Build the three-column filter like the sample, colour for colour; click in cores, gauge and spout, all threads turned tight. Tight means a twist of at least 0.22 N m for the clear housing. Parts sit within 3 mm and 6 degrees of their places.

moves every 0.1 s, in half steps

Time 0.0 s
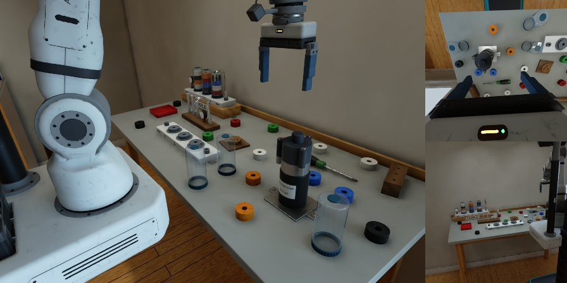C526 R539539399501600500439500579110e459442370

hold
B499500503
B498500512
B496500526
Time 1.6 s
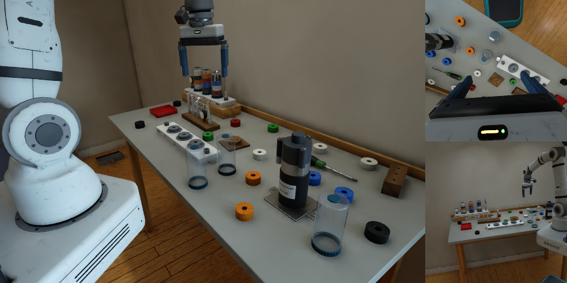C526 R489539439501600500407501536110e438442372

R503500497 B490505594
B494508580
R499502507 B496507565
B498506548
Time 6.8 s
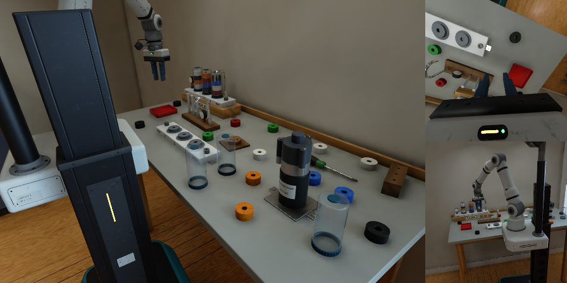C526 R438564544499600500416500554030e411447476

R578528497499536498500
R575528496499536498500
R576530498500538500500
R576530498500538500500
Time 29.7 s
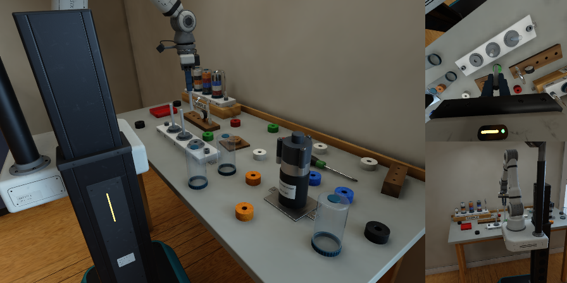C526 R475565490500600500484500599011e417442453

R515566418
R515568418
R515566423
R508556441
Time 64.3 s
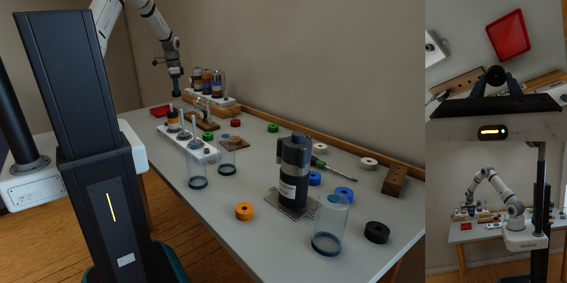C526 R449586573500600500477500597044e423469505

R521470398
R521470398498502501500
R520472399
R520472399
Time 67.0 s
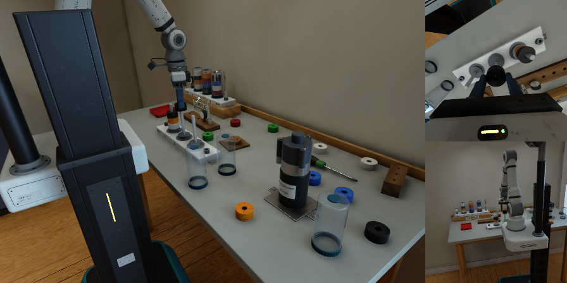C526 R465577488500600500478500598044e421444456

R500556500
R501572502
R500580500
R500576500
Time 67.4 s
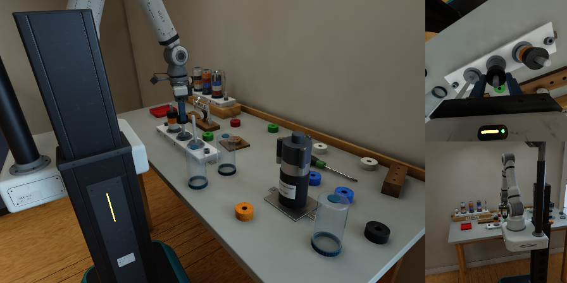C526 R465592488500600500478500598044e432449464

R500558500
R500540500
R500520500
hold
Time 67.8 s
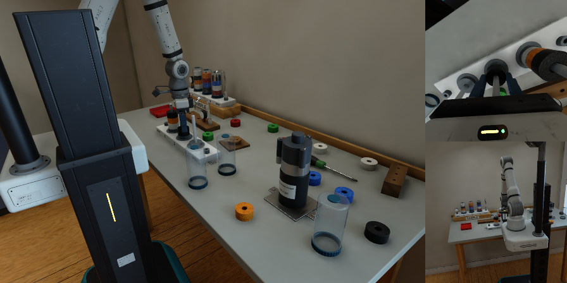C526 R465601488500600500478500598044e440455470

hold
hold
R500498500500500500510
R500498500500500500508
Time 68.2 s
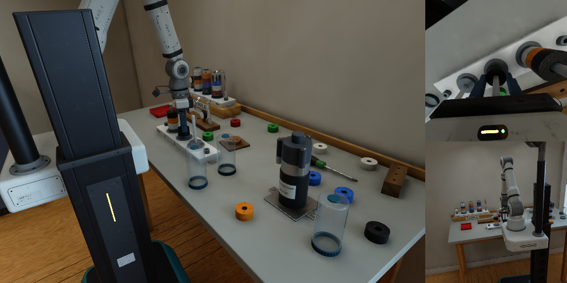C526 R465601488500600500478500598044e440455470

hold
hold
R500494500
R502466499
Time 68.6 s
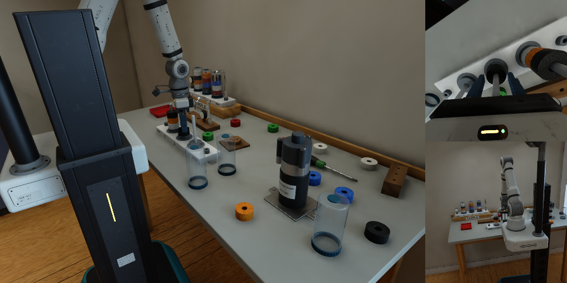C526 R465600488500600500478500598052e440454469

R504434498500500500518
R507408497
R515400493
R537416479
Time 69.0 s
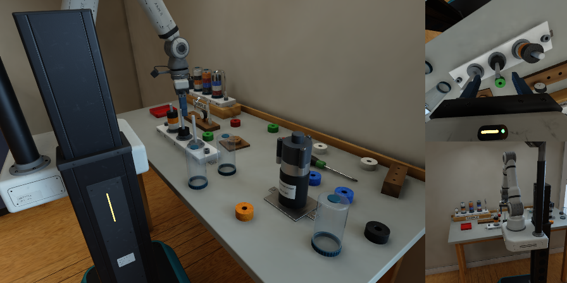C526 R468581487500600500478500598070e426446459

R559442462500502500500
R575470443500504500500
R579490433498504501500
R583504431498504501500
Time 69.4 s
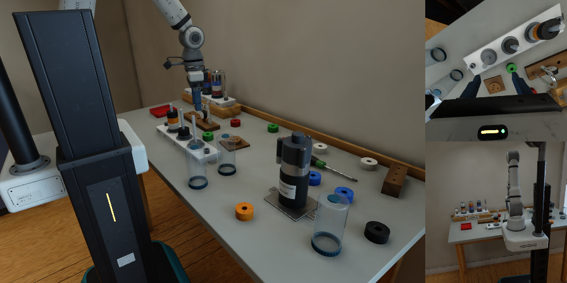C526 R483575474499600500481500598070e427445452

R587508431500504500500
R590510432499506498500
R588510433
R589510435499504498500
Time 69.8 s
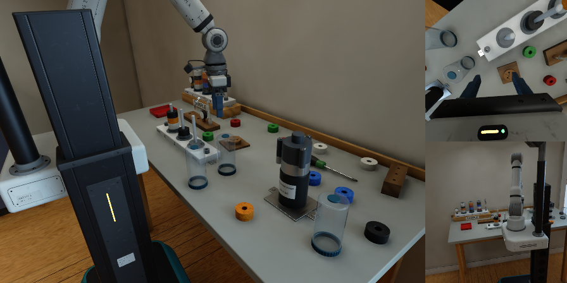C526 R502577460500600500484500599070e439449448

R589510435500504500500
R588510433500504500500
R589510435499504498500
R589510435499506498500
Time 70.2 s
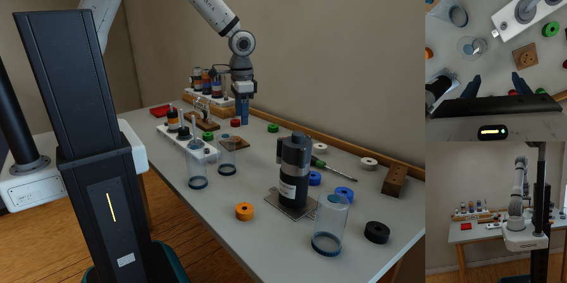C526 R521579446500600501487499599070e452456442

R586512434
R586512434499504498500
R587512436497504499500
R587512436497504499500
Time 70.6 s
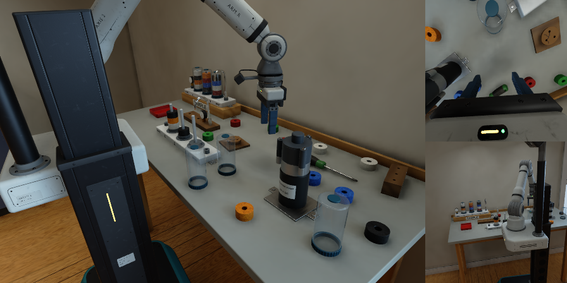C526 R540581432499600500490500600070e464465436

R589514435500504500500
R588514433500504500500
R586516434499504498500
R583526440499504498500
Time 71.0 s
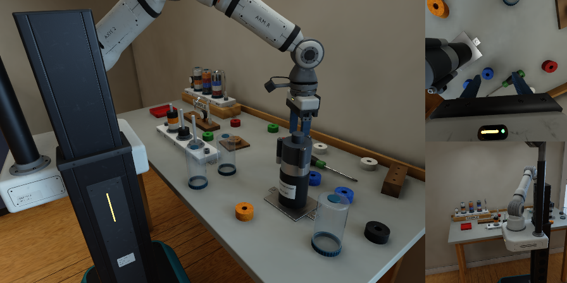C526 R558584418499600500493500600070e476479429

R574540446499504498500
R550570464
R525590482499502498500
R507582497
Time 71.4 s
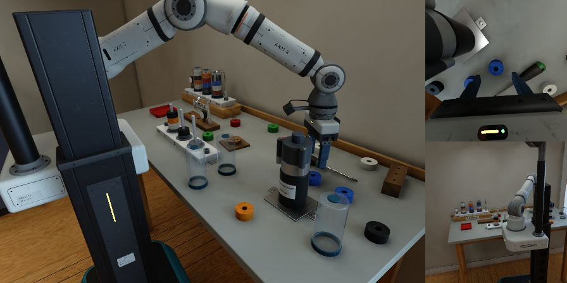C526 R567600411499600500495500600070e486496424

R500560500
R500534500
R500518500
hold
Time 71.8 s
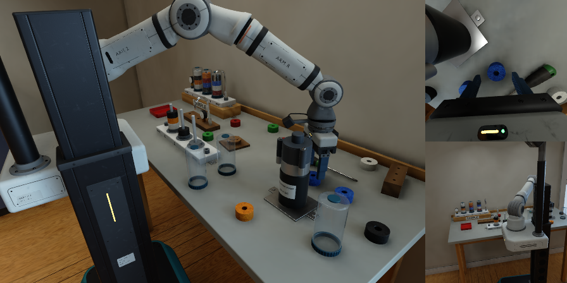C526 R567606411500600500495500600070e488501424

hold
hold
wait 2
R498514501
R496528502
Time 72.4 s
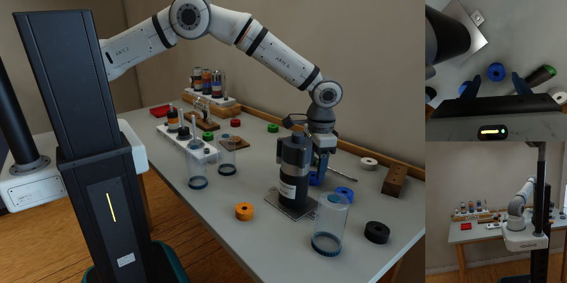C526 R567607411500600500495500600070e488501424

R497534503
R499528503
R498516501
hold
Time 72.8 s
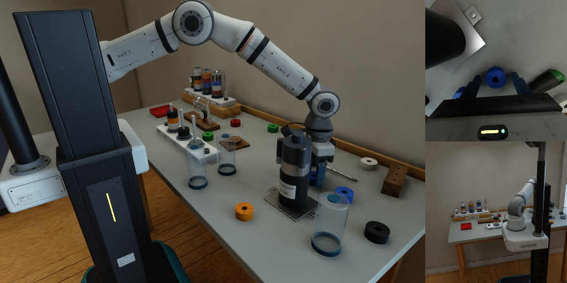C526 R567613411500600500495500600070e489505424

R500500500
R500500500500500500469
hold
hold
hold
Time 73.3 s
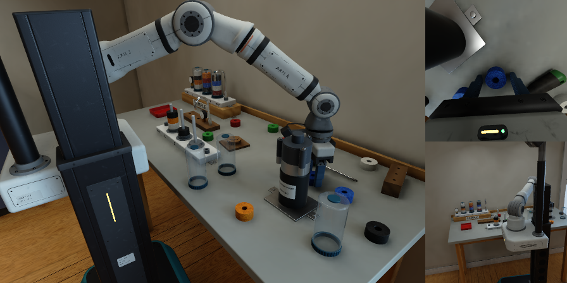C526 R567613411500600500495500600057e490505423

hold
hold
hold
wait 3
R500466500
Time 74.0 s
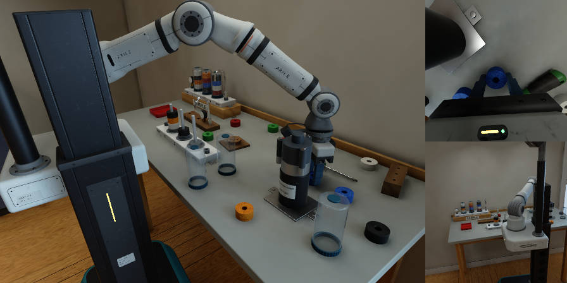C526 R567613411500600500495500600045e490505423

R500430500
R498402501
R494398505
R480402518
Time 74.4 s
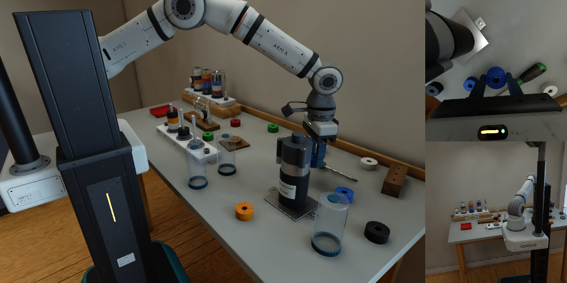C526 R566596411500600500495500600045e485494424

R458416533
R434444548
R421470558
R415484563
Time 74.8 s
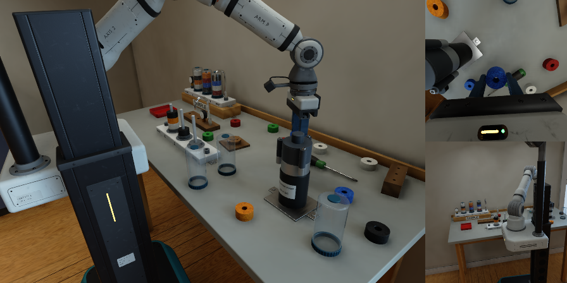C526 R554583421501600499495501600045e474477430

R414486566
R412486567
R413484564501498502500
R413484564
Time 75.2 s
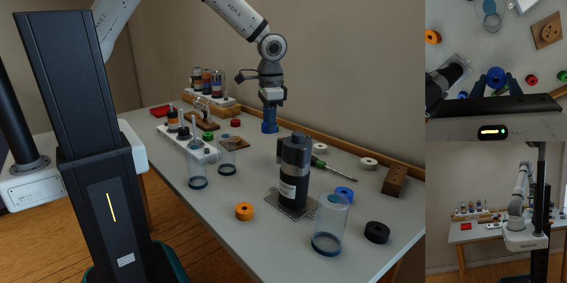C526 R536580435500600499495501600045e463464437

R414484566
R414486566
R413486564
R413486564
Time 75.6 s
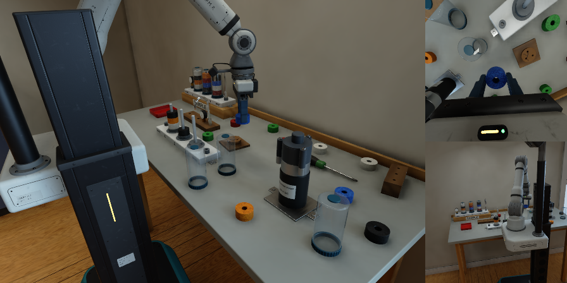C526 R517577448500600500494500600045e450454443

R413484564
R415484563
R415486563
R414486566
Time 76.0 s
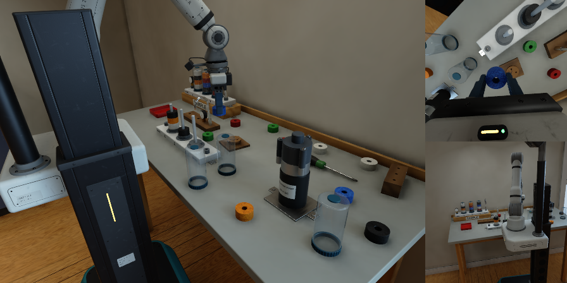C526 R499574462500600500494500600045e436448448

R414488566501498502500
R415492568
R417496569
R418498571
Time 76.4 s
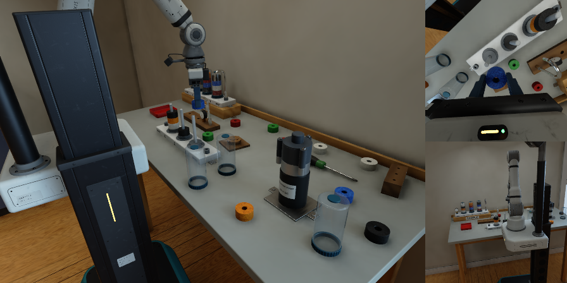C526 R481572477500600500493500600045e425444451

R421502567
R437510549
R455514527
R475512512
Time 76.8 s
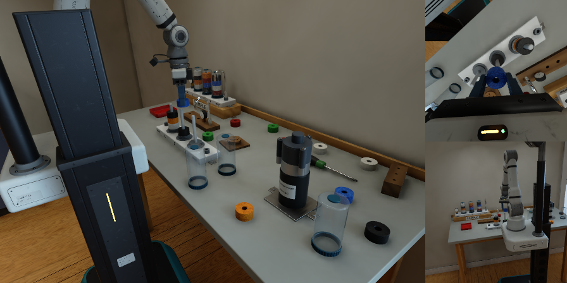C526 R467574487500600500493500600045e419443454

R485506507
hold
hold
hold
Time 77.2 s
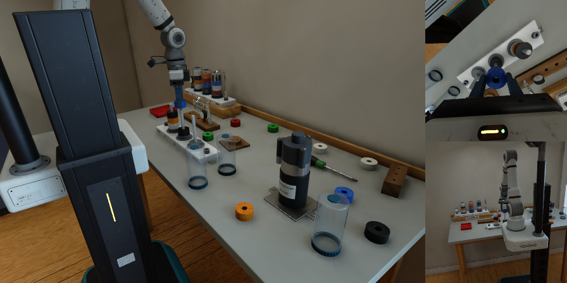C526 R465575488499600500493500600045e419443454

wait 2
R502508499
R502518499
R503524501
R501528502
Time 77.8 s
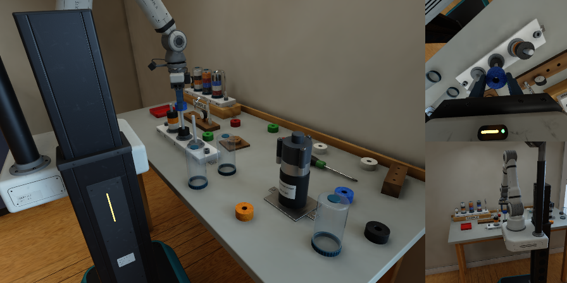C526 R465578488499600500493500600045e422444456

R500542500
R500556500
R502564499499500498500
R502564499
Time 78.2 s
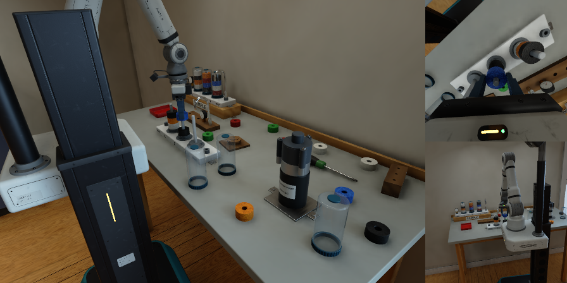C526 R465589488500600500493500600045e431448463

R501550502
R501534502
R502518499
hold
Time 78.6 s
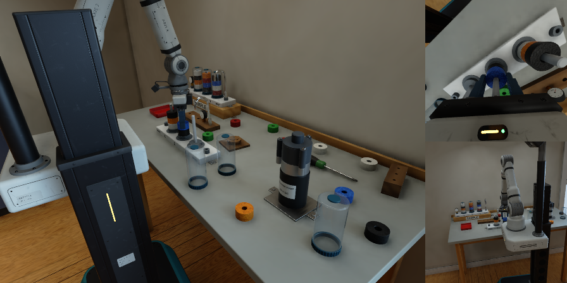C526 R465597488500600500493500600045e437452468

hold
hold
R503498501500500500510
R503498501500500500507
hold
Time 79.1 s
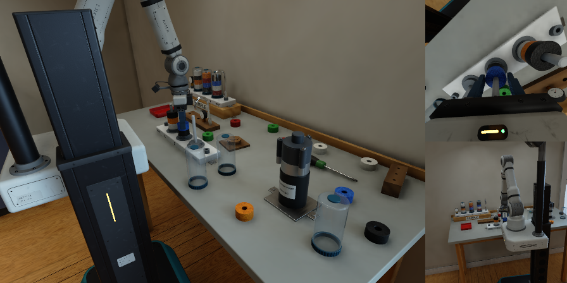C526 R465598488500600500493500600054e437453468

hold
R497482499
R500450500
R503420501500500500518
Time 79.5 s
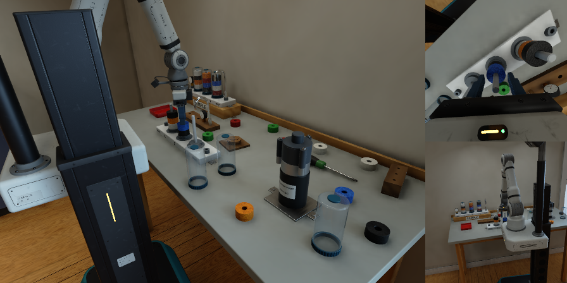C526 R466591488500600500493500600052e434450465

R507404506
R521408517500502500500
R546424534500506500500
R569448550500508500500
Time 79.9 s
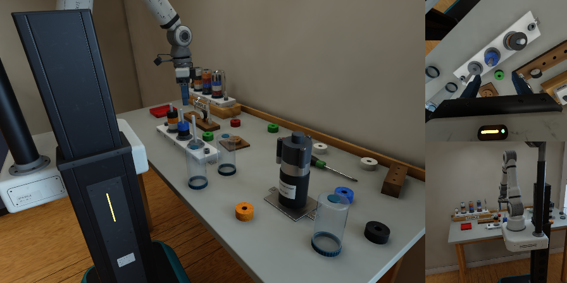C526 R472573493500600500496500600070e422444457

R582474559500510500500
R584492563500510500500
R586498564500510500500
R586506564500510500500
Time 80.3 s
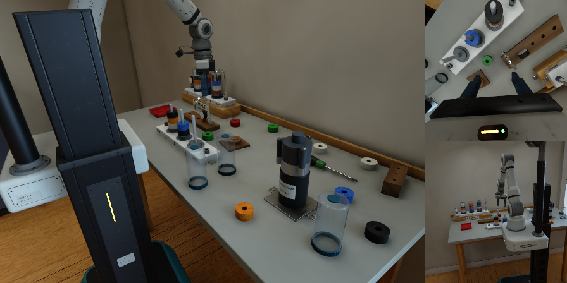C526 R490570506500600500504500600070e432449464

R584518563500510500500
R577538557500510500500
R566562549502508499500
R559578543502508499500
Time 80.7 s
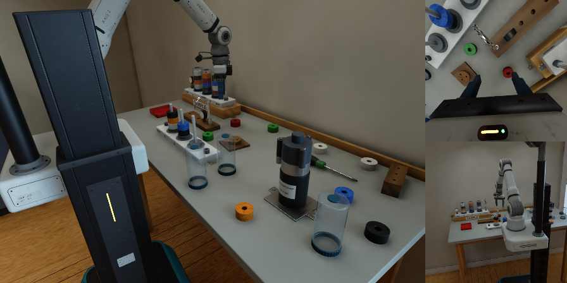C526 R506580518499600500510500599070e447460475

R556582540501508497500
R553584539501506497500
R550586537502506499500
R538578526
